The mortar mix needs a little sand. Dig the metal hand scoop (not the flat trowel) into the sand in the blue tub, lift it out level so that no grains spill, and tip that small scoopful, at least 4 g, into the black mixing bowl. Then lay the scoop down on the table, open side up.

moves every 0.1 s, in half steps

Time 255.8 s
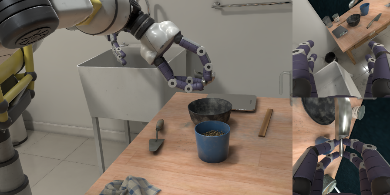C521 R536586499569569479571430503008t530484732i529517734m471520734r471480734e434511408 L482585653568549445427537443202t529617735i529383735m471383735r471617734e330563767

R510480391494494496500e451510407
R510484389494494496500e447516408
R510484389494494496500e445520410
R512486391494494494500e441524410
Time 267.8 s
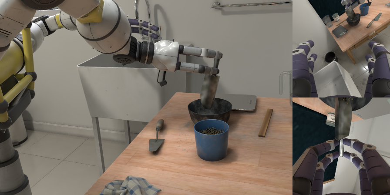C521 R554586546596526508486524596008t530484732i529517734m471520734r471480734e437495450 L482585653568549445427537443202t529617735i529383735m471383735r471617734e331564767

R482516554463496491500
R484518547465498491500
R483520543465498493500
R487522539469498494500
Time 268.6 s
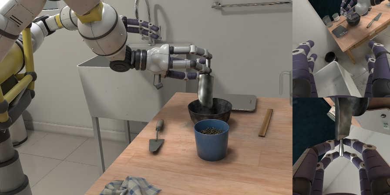C521 R549592560598519502487560579008t530484732i529517734m471520734r471480734e435494480 L482585653568549445427537443202t529617735i529383735m471383735r471617734e331564767

R500500498
hold
hold
hold
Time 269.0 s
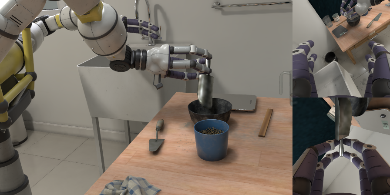C521 R549592560598519502487559579008t530484732i529517734m471520734r471480734e435494480 L482585653568549445427537443202t529617735i529383735m471383735r471617734e331564767

hold
R500490500508504503500
R500480502519508507500
R498472502527512510500
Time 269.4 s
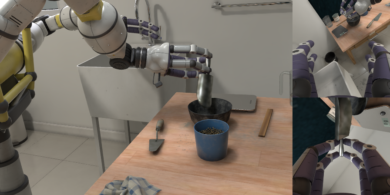C521 R549591560598521501488554583008t530484732i529517734m471520734r471480734e435493478 L482585653568549445427537443202t529617735i529383735m471383735r471617734e331564767

R496474502531514512500
R496478504533516512500
R496482504533516510500
R496488506533516510500
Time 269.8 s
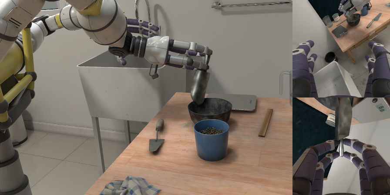C521 R548586561595530496494532594008t530484732i529517734m471520734r471481734e435493473 L482585653568549445427537443202t529617735i529383735m471383735r471617734e331564767

R494490504531516510500i500465483
R492494505531518508500
R490498507531518508500
R491502509533520508500
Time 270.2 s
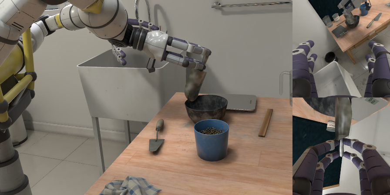C521 R546585562592538491506510599008t530484732i529518734m471520734r471481734e438496471 L482585653568549445427537443202t529617735i529383735m471383735r471617734e331564767

R492504507533520508500
R491508509533520508500
R490510507531522506500
R488516507531522506500
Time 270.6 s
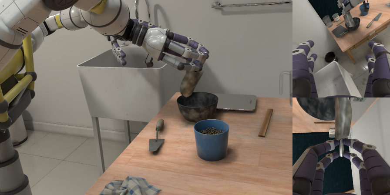C521 R544587563588545486521488597008t530484732i529517734m471520734r471481734e440500471 L482585653568549445427537443202t529617735i529383735m471383735r471617734e331564767

R487516509531522506500
R486518507531522506500
R487520509529522506500
R489524509529524506500
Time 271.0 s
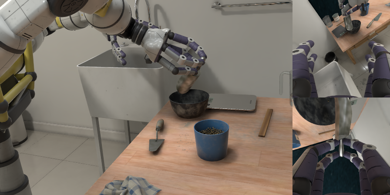C521 R541591564584552483537469587008t530484732i529517734m471520734r471481734e443504472 L482585653568549445427537443202t529617735i529383735m471383735r471617734e331564767

R487526509531526506500
R487528509528526504500
R487528509528524504500
R485530509528524504500
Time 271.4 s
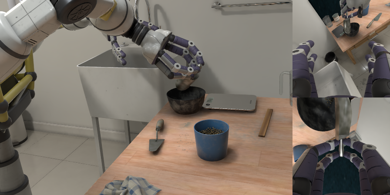C521 R538597566578559480553454571008t530484732i529517734m471520734r471481734e446510474 L482585653568549445427537443202t529617735i529383735m471383735r471617734e331564767

R486532507528526504500
R487534509526526504500
R487534511526526504500
R487536509526526504500
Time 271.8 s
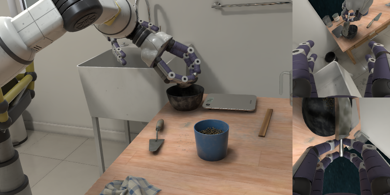C521 R535605568572566478567443548008t530484732i529517734m471520734r471481734e449516476 L482585653568549445427537443202t529617735i529383735m471383735r471617734e331564767

R486536507524528502500
R487540509524528502500
R487542511524528502500
R486542507524528504500
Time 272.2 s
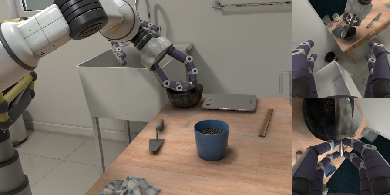C521 R532613569566571476575438523008t530484732i529518734m471520734r471481734e452523478 L482585653568549445427537443202t529617735i529383735m471383735r471617734e331564767

R486542507524528502500
R488542507524528502500
R487546509524530502500
R489556509522530504500i500462481m500458478
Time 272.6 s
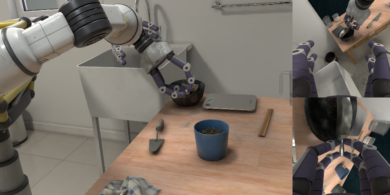C521 R529620570560576475578437495006t530489729i529520735m471521735r471482733e454529479 L482584653568549445427537443202t529617735i529383735m471383735r471617734e331564767

R491566509518526505500t500518492i500458478m500458478r500538480
R492576507510516503500
R494574504502508502500
R492564505
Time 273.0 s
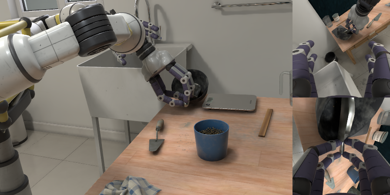C521 R526632572556580476576440476000t530494727i529520734m471510730r471491730e457537480 L482585653568549445427537443202t529617735i529383735m471383735r471617734e331564767

R496550504i500458479m500470484r500530485
R498522500t500513495m500469484r500530485
R498522498t500511495i500465482m500471485r500528486
Ri500465482
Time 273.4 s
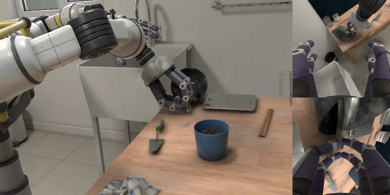C521 R526636573557579476575439476000t530496727i529515733m471510731r471491730e457538481 L482584653568549445427537443202t529617735i529383735m471383735r471617734e331564767

Rt500507497i500470485m500476488r500523489
Rt500504499i500474488m500480491r500519491
Rt500500501i500479491m500485494r500514494
Rt500497502i500484494m500490496r500509497
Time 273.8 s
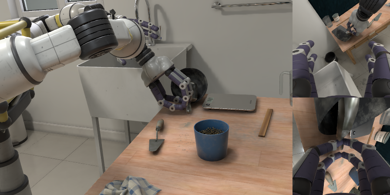C521 R526636573557579476575439476000t530495728i529515733m471511731r471491730e457538481 L482585653568549445427537443202t529617735i529383735m471383735r471617734e331564767

Rt500494503i500490496m500495498r500504499
Rt500491504i500495499m500501500r500499501
Rt500492504i500496500m500502501r500498501
hold
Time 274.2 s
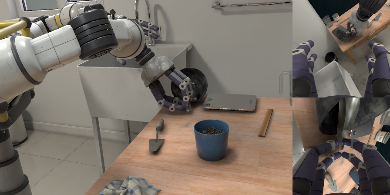C521 R526636573557579476575439476005t530486732i529517733m471513732r471489732e457539481 L482585653568549445427537443202t529617735i529383735m471383735r471617734e331564767

R502518498496500504500i500495499
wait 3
Ri500494500
hold
hold
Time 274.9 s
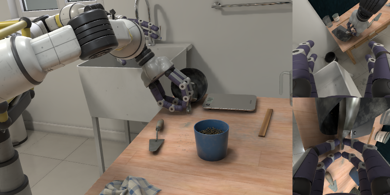C521 R526636573557579476575439476007t530485733i529517732m471513732r471488732e457539481 L482584653568549445427537443202t529617735i529383735m471383735r471617734e331564767

hold
hold
hold
hold
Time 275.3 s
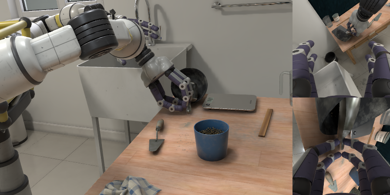C521 R526636573557579476575439476007t530485733i529517733m471513732r471488732e457539481 L482584653568549445427537443202t529617735i529383735m471383735r471617734e331564767

hold
hold
hold
hold
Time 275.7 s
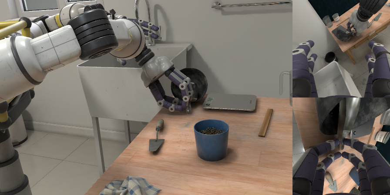C521 R526636573557579476575439476007t530485733i529517733m471513732r471488732e457539481 L482584653568549445427537443202t529617735i529383735m471383735r471617734e331564767

hold
hold
hold
hold
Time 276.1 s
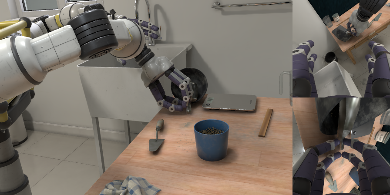C521 R526636573557579476575439476007t530485733i529517733m471513732r471488732e457539481 L482584653568549445427537443202t529617735i529383735m471383735r471617734e331564767

hold
hold
hold
hold
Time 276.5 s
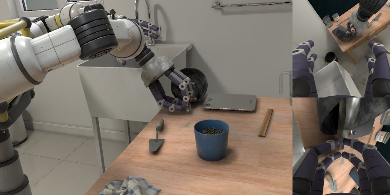C521 R526636573557579476575439476007t530485733i529517733m471513732r471488732e457539481 L482584653568549445427537443202t529617735i529383735m471383735r471617734e331564767

hold
hold
hold
R504512498
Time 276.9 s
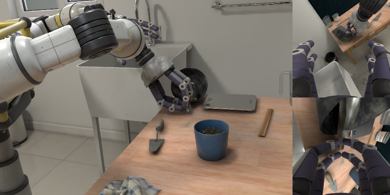C521 R526636573557579476575439476007t530485733i529517733m471513732r471488732e457539481 L482584653568549445427537443202t529617735i529383735m471383735r471617734e331564767

R504508498
R502504498
R502502498
R502500498
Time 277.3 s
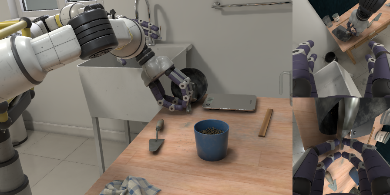C521 R526636573556579476576439476005t530485733i529516733m471513732r471488732e457538481 L482585653568549445427537443202t529617735i529383735m471383735r471617734e331564767

R502498498
R500498498
R500496498t500502499i500496499m500498499r500501500
R500496498
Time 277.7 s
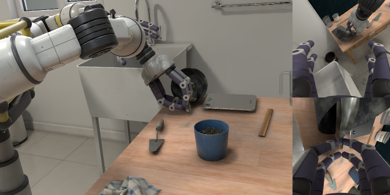C521 R526635572555580475576440477002t530485733i529513733m471513732r471488732e457538481 L482585653568549445427537443202t529617735i529383735m471383735r471617734e331564767

R500494498m500498500
R500494498
R500494498i500498500m500498500r500502500
R500494496t500502500i500497499m500497499r500503499
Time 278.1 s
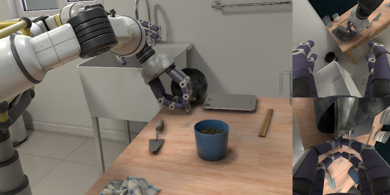C521 R526634572555580475577440477000t530486732i529511732m471512733r471488732e457537481 L482585653568549445427537443202t529617735i529383735m471383735r471617734e331564767

Rt500500502i500500502m500499502r500500502
R500498498t500501502r500501502
Rt500502501i500499502m500498501
Rt500504500i500498501m500497500r500503500
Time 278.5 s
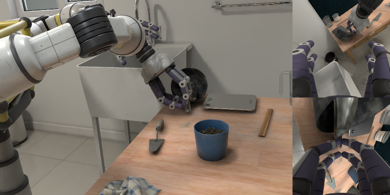C521 R526633571555580475577440477000t530487735i529511734m471512735r471488735e457537480 L482585653568549445427537443202t529617735i529383735m471383735r471617734e331564767

Rt500506497i500491496m500490496r500510496
Rt500517492i500475488m500474488r500526488
Rt500513494i500481491m500480491r500520491
R500500500t500506498i500491496m500490496r500510496
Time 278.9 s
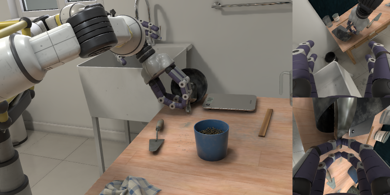C521 R526633571555580475577440477000t530489734i529509734m471510734r471490734e457537480 L482585653568549445427537443202t529617735i529383735m471383735r471617734e331564767

Rt500501499i500498499m500497498r500503498
Rt500501499i500499499m500497498r500502498
R500494498502498504500t500499499i500500499m500499498r500501498
R502484494507496510500t500493500i500508500m500507500r500493500
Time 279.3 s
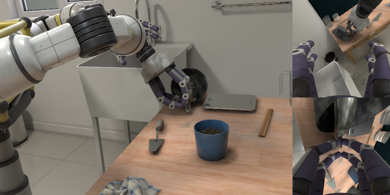C521 R526632571554581476578441478000t530487734i529511734m471511734r471488734e457537480 L482585653568549445427537443202t529617735i529383735m471383735r471617734e331564767

R503478492513494515500t500486501i500516501m500516501r500485501
R505480490518492521500t500485501i500518501m500517501r500483501
R507484489520490525500i500512500
R509486491522490524500t500497500i500505500m500505500r500495500
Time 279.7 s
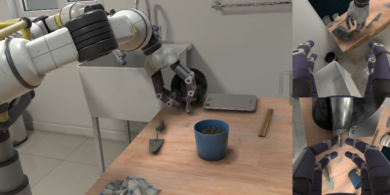C521 R526629570543590489587456477031t530471735i529528734m471528735r471471735e458537468 L482585653568549445427537443202t529617735i529383735m471383735r471617734e330563767

R511486491522490526500i500501500
R514490493522490526500
R516492493522490524500r500501500
R517492493522490524500t500501500i500499500m500499500
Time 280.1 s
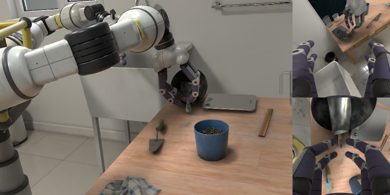C521 R528627569526596506594476478032t530471735i529529734m471529735r471471735e460543457 L482585653568549445427537443202t529617735i529383735m471383735r471617734e330564767

R517494491522488524500
R519498493522490524500
R517502493520490523500
R516502495515492519500
